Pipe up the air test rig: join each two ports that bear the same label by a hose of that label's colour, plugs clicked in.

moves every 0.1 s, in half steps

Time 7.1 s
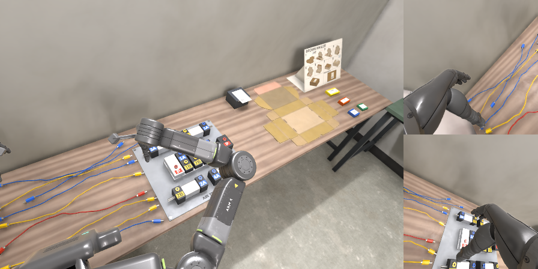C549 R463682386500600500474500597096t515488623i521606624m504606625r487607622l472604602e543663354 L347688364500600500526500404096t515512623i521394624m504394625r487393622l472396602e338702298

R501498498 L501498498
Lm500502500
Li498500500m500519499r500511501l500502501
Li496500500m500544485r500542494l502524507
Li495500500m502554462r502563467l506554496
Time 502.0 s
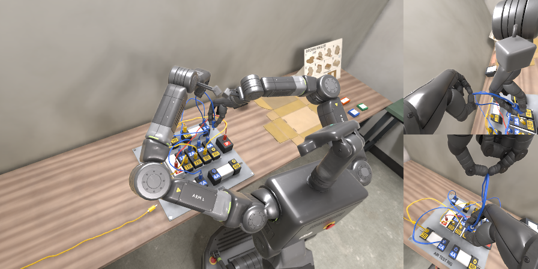C549 R530677416484592464440520578007t515536624i524555625m507560626r490540558l479540553e631637429 L515649429512596527461529413000t517462607i519448608m507455563r490457556l478458551e478642328

R504498499t502520493m499489495
Rr500501499l500501499
Ri498491497r500501499l500501499
Rt502521492m499488494l500501499
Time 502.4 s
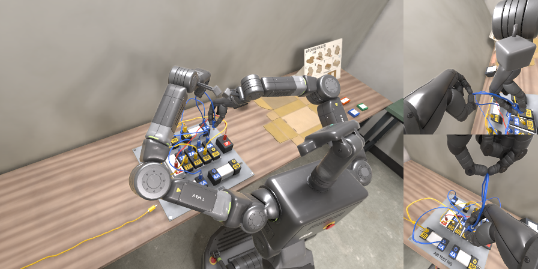C549 R530678416484592464440520578006t515536624i524555625m506560626r490541557l478541551e631637429 L515649429512596527461529413000t517462607i519448608m507455563r490457556l478458551e478642328

Ri497490496r499501499
R506498494502496501500t502522492i497489496r499501499 L505500493500502500500
R511500487506490502500t503522491r499502499 L508504482500504500500
R515504476511482506500m500488494 L513512469499508502500
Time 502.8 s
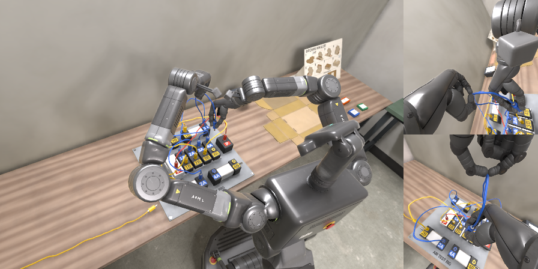C549 R531678415485593466436517575006t515536624i524555626m505560625r490543556l478542551e632637430 L516650427512596526459529413000t517462607i519448608m507455563r490457556l478458551e477643327

R520508467516476508500t503523491e523498506 L517516457499512502500
R526510460518470508500e528496505 L521522452497516501500
R526512460518468508500e527500507 L520524450497516501500
R524528462516470510500e523510512 L517542451497518501500
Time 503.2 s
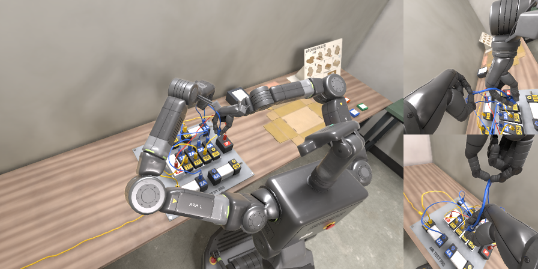C549 R535681407485596475421503561006t515536624i524555626m505560625r490543556l478542551e637637431 L520655416514596524450528418000t517462607i519448608m507455563r490457556l478458551e475647322

R523550465514474509500 L513566450497522503500
R518572472513478506500 L508590454497526503500
R512580483508486503500 L502600463497530503500
R508584490504492501500 L496606469497530503500
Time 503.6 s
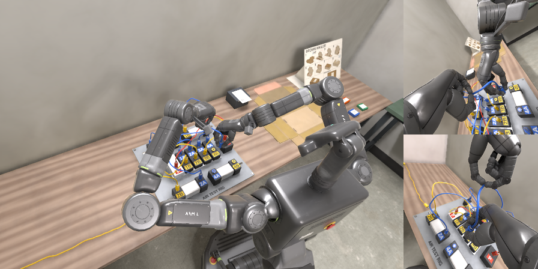C549 R538697402484597480413496550006t515536624i524555626m505560625r490543556l478542551e639643435 L521674407516597519434525429000t517462607i519448608m507455563r490457556l478458551e472658315

R506586496e487536512 L494608475497530503500
R505588498e483538511 L493608477497530503500
R503588499 L493608477497530503500
R503588499 L491608476497530503500e500516489
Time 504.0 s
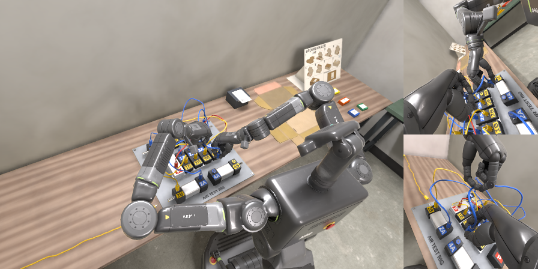C549 R539715402484597480413496549006t515536624i524555626m505560625r490543556l478542551e636651438 L519698402518598513420522445000t517462607i519448608m507455563r490457556l478458551e471666311

R502588501 L491608478497530503500e499508497
R502578501t501523491i498488495 L492596480499526504500e499504502
R502568501 L493586483497522503500
R503554499 L494566485499518504500
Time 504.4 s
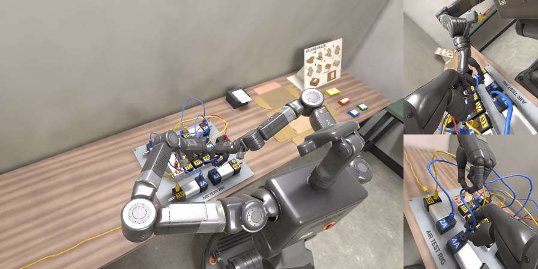C549 R539732402484597480413496549006t515536624i525554625m506560625r490543556l478542551e633663440 L517718398518598508411520459000t517462607i519448608m507455563r490457556l478458551e471668312

R503540499 L498552489499516502500e499498510
R503526499 L501532492499510502500e499496508
L501514496e500498506
hold
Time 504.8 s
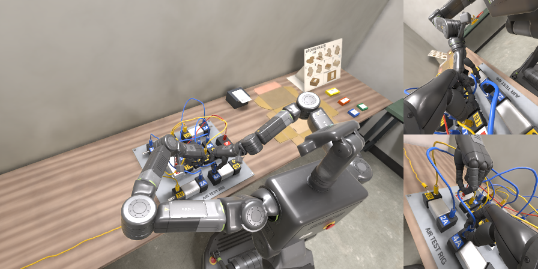C549 R539737402484597480413496549006t514537624i525554625m506560625r490543556l478542551e632668441 L516724396518598507408519465000t517462607i519448608m507455563r490457556l478458551e471667314

hold
hold
R502498501
hold
L503496497
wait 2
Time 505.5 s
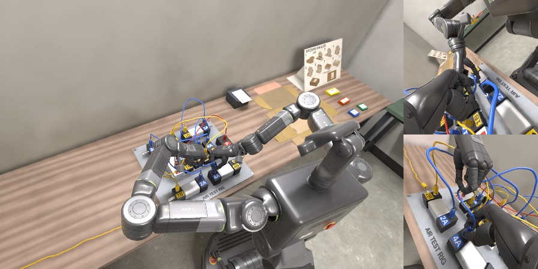C549 R539737402484597480413496549006t514537624i525554625m506560625r490543556l478542551e632668441 L516724396517598507408519465000t517462607i519448608m507455563r490457556l478458551e471667314

Rt503522491m500487494
hold
hold
R503502499502500501500
R503508499
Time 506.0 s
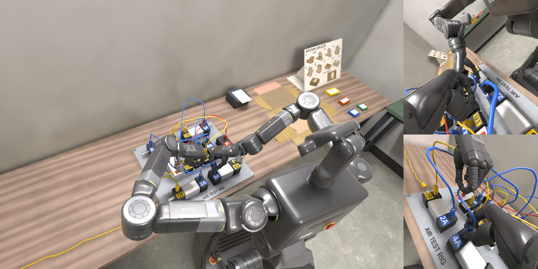C549 R539737402484597481413495549006t515536624i525554625m506560625r490543556l478542551e632668441 L516724396517598507408519465000t517462607i519448608m507455563r490457556l478458551e471667314

R503510497502500501500
R503510499
R503510499
R503510499
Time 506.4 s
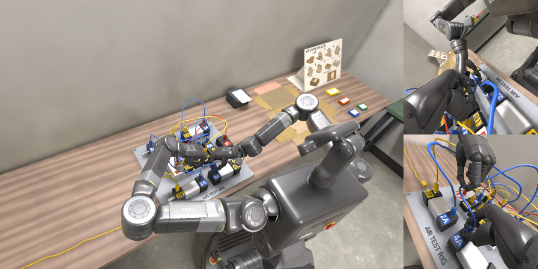C549 R539740402484597481413495549006t515537624i525554625m506560625r490543556l478542551e632671441 L516724396517598507408519465000t517462607i519448608m507455563r490457556l478458551e471667314

hold
R504504501
hold
hold
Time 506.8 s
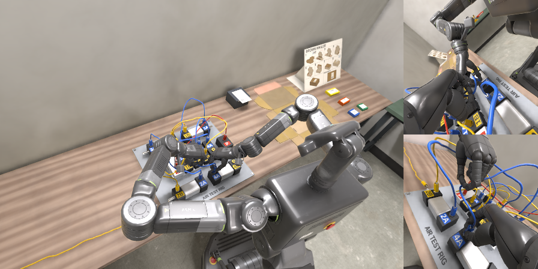C549 R539740402483597481413495549006t515537624i525554625m506560625r490543556l478542551e632671441 L516724396517598507408519465000t517462607i519448608m507455563r490457556l478458551e471667314

R504508499 Lt501494498i501505498m500500501
R504516499 Lt499507507i498491507m500501505r500501502l501501503
R506520500 Lt497521512i497476511m500501509r500502507l501503505
R506520500e494510498 Lt498530512i497469510m500499508r500501505l500502504
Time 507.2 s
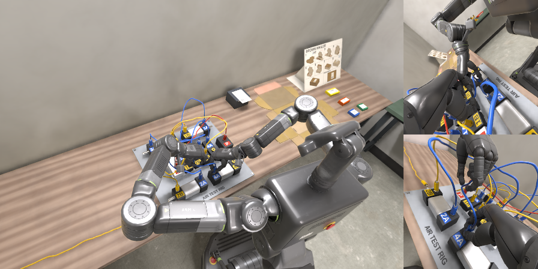C549 R539741402483597481413494549005t515537624i525554625m506560625r490543556l478542551e632673441 L516724396517598507408519465016t515475616i516431618m507456570r490459561l479461555e471667314

R506526500 Li498475505m500500506r500501503l500501503
R506528500i496488495 Lt500513502i499487502r500500502
R506522500 Ll501500502
Rt502522491i496490496m499488495 Lr500500502
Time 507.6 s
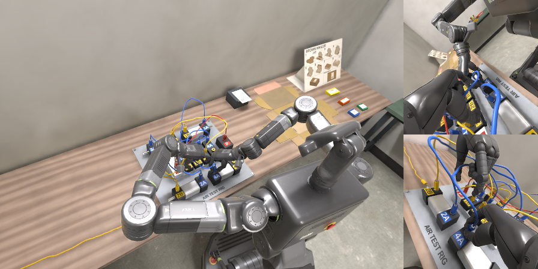C549 R539743402482597482413493549005t516538624i525554625m506561625r490543556l478542551e632674441 L516724396517598507408519465043t515493620i515413621m507456574r490459563l479461557e471667314

R506520500 Lr500500502l500500502
Lr500500502l500500502
R506520500 Lr500500502
hold
L501498503
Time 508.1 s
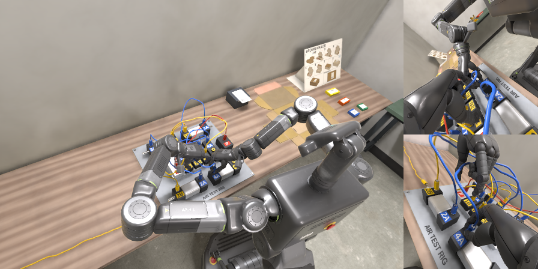C549 R539743402482597482413493549005t515538624i524555625m505561625r490543556l478542551e632674441 L516724396517598507408519465044t515493620i515413621m507456574r490459566l478461560e471667314

L499498504
hold
L501500503
hold
hold
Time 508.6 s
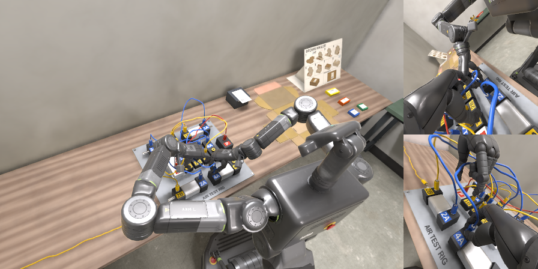C549 R539743402482597482413493549005t515538624i524555625m505561625r490543556l478542551e632674441 L516724396517598507408519465044t515493620i515413621m507456574r490459566l478461560e471667314

R504514501
R504506501
R501500503
R501496503
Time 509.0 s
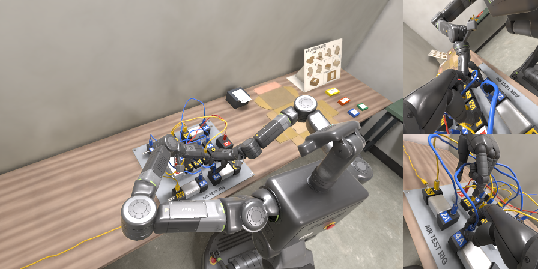C549 R539742402484597481413495549005t515538624i524555626m505561625r490543556l478542551e632673441 L516724396517598507408519465044t515493620i515413621m507456574r490459566l478461560e471667314

R501496503
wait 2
Lt500501500i500499500m500500501
Lt501505502i501495503m499499512r500500503l501500501
Lt502510503i503488504m498490532r499499525l502503513
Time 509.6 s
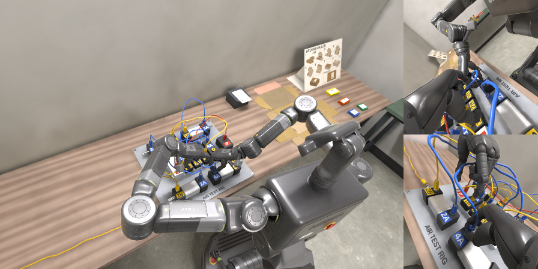C549 R539742402484597481413495549005t515538624i524555626m505561625r490543556l478542551e631673441 L516724396517598507408519465049t515496622i516408623m506457582r490460569l479461561e471667314

Lt500514503i505485502m498461546r497474550l499491537
Lt501512501i505492501m498441536r495441549l493460546
Lt501507500i503496500m499450517r499442527l491434526
Lt499504499i501498499m500477501r501467506l492448505
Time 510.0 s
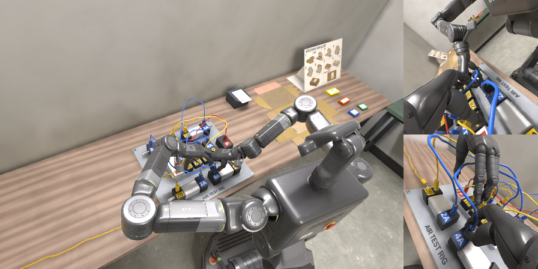C549 R539742402484597481413495549005t515538624i524555626m505561625r490543556l478542551e631673441 L516724396517598507408519465096t517511623i521396625m504398626r487404623l471411609e471667314

Lm500492499r502486498l499476494
Lr500491498l501492496
R502496501t501513496i499494498m500493498 L502490501t499491501i500503500m500506500r499502499l502504502
Rt500501500i500499500m500499500 L502472501t500485501i500508500m500513500r500511500l501506503
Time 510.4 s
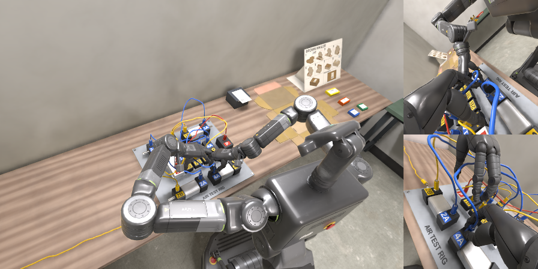C549 R539742402484597481413495549006t515537624i524556626m505561626r490543556l478542551e631673441 L516723396517598507408519465091t515507624i521402626m504399625r487399622l472401605e471667314

R503498499t500499500i500501500m500501500 L501448498t500484501i500508499m500513500r500512500l501509504
Rt500499500i499502500m500502500 L501422498t500494500i500506498m500506500r500510500l500504502
Rt500499499i499502499m500502499 L499408497t500496500i500501499m500505500r500504500l500503501
Rt500498500i500502500m500502500 L493402495i501500500m500501500r500503500l500504501
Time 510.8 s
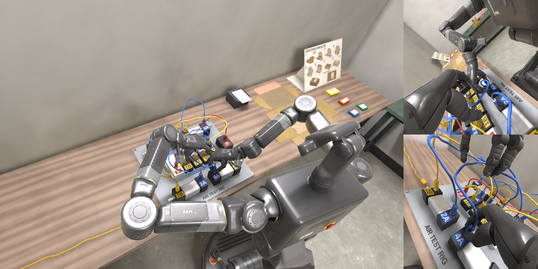C549 R539742402484597481413495549011t515535624i524558626m505564625r490543556l478542551e631673441 L515707396517598507408519465071t515495624i521408625m504410625r488410622l472408608e471665312

R505490504t500492500i500511500m500507500r500499502l500499501 L484402490t500493500i500503500m500501500r500502500
R511472512t500491500i500513499m501507500r500498506l501498505 L479402486t500499500i500503500m500502500r500501500
R514450520i500508500m501504500r500499504l500499504e521452501 L476408485t500497500m500502500r500501500
R517434523i500502500m501500500r501497504l500499503 L477418486t500502500i500502500m500502500
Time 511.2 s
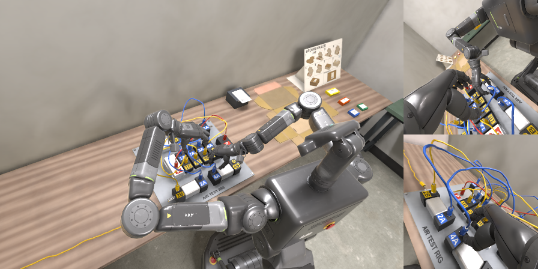C549 R540735405484597481413495549029t515526624i524570625m506570625r490541561l478540555e634668441 L510687393517598507408519465065t515492624i521411625m504412625r488412622l472410609e472661311

R516418520i500499500m500498500r501498504l500500502 L481432487
R511400512 L488450492
R506388506r500500502l501500502e523418483 L493468495
R505384504r499501502l501499503e521420477 L497486497
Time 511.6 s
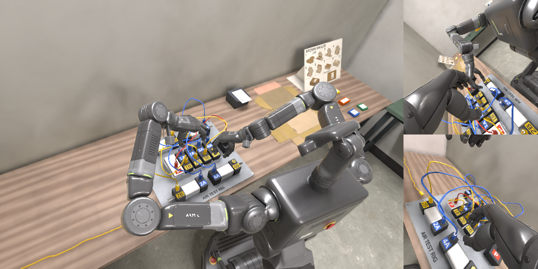C549 R542714408483597481413495549028t515526624i524569625m506568625r491539564l479539557e641653439 L507678392517598507408519465066t515493624i521413625m504412625r488412622l472410609e473658311

R508382503e527428478
R511384504r500501501e529440478
R513384506e529446478
R513392505
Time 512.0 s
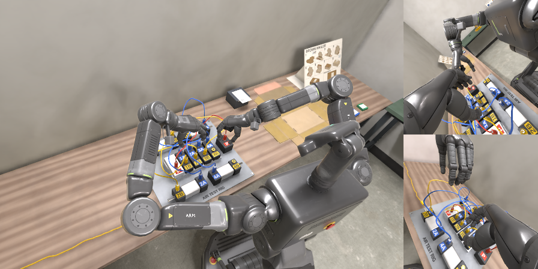C549 R544690409483597481413495549028t515526624i524569625m506568625r490540566l479539559e647640435 L507678392517598507408519465066t515493624i521413625m504412625r488412622l472410609e473658311

R511408504
R509432503
R506458502
R504480501
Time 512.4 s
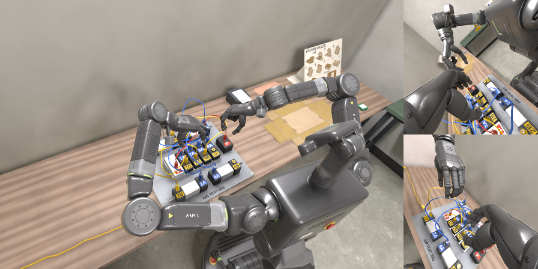C549 R545678409484597481413495549028t515526624i524569625m506568625r490540566l479539559e650635433 L507678392517598507408519465066t515493624i521413625m504412625r488412622l472410609e473658311

hold
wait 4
R502500501 L505498498
hold
R502500501
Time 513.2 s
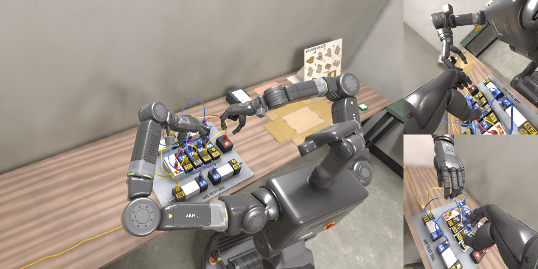C549 R545678409484597481413495549028t515526624i524569625m506568625r490540566l479539559e650635433 L508678391517598507408519465066t515493624i521413625m504412625r488412622l472410609e473658311

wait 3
Lt500502501i500498501m500504499r500501500
Lt500507501i498492501m500521492r500513498l501506502
Lt500512500i496489500m501536475r501536482l504529499
Lt500514499i495486498m502536461r502545457l507549480
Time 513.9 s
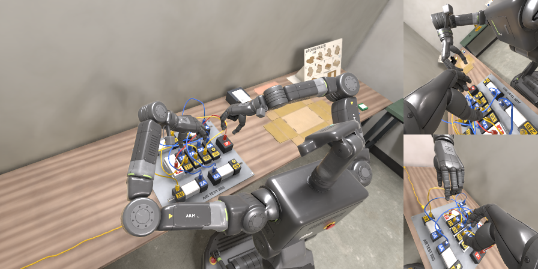C549 R545678409484597481413495549028t515526624i524569625m506568625r490540566l479539559e650635433 L508678391517598507408519465066t515501625i519404626m504435614r488430617l474422611e473658311

Lt500511498m502521461r502529452l505542456
Lr501510466l501518456
Lt500503499m500501491l500501476
Lm500500497r500500495l501499493
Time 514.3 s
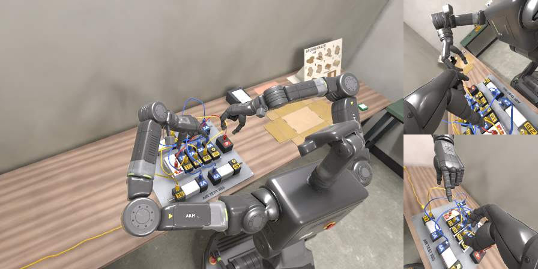C549 R545678409484597481413495549028t515526624i524569625m506568625r490540566l479539559e650635433 L508678391517598507408519465071t515512623i515395624m506456576r490460568l478462564e473658311

R504498501t500497500i500503500m500503500 L501496498t500494501i500502500l501499496
R506498515500496500500t500491500i500508500m500509500 L492498493500494500500t500488501i499507501
R507498534498492499500 L480498485498484499500t500486500i499512501
R511498559496488501500 L467498474497474501500t500488495i500515496
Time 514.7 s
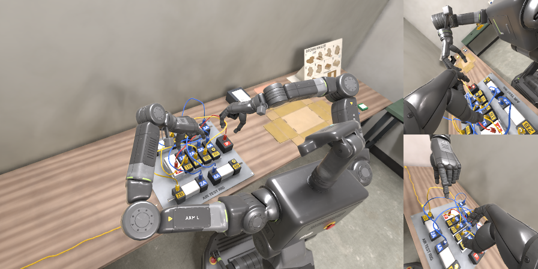C549 R545678413484597480412495547041t515519624i524575625m506576625r490540566l479539559e651638434 L505678390517598507410519460056t515500624i515403625m506456575r490460566l479461560e473661308

R515498579494482500500e519546524 L456498468495468502500t500491493i500513491
R517500591494480498500 L451498464495464502500i500505494
R517500593494480498500 L449498463495462502500t500498496i500501497
R515500584494482500500 L449498463495462502500t502500498i500500498
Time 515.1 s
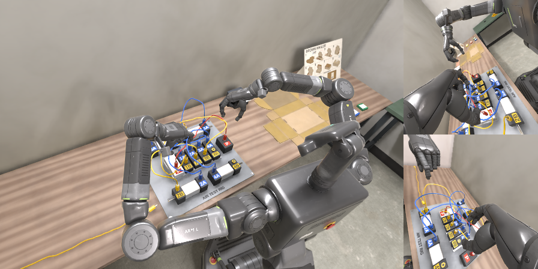C549 R548678430488596474406498535045t515517624i524576625m506577625r490540566l479539559e654648439 L495678383514599508423516438041t515491617i515415618m506456575r490460566l479461560e473671300

R514500575494484500500 L447498463494462504500t501500499
R510500556496486499500 L449498463494462504500t499500499i500500499
R508498537498490499500 L449498463494462504500
R507498517 L448502461495462502500
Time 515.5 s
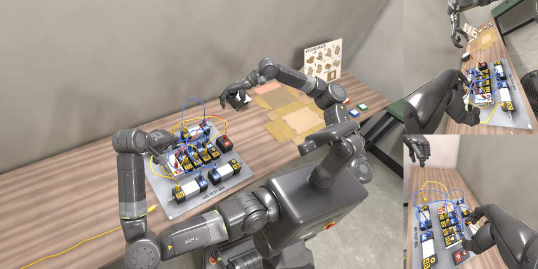C549 R550678443492595470403500525045t515517624i524576625m506577625r490540566l479539559e652654441 L483678375510599508444512418040t515491616i515415616m506456575r490460566l479461560e475681295

R504498506 L446508460495462502500
L444522459493462502500e514544479
L442536459492462504500e517548476
L439552457494464504500e521556476
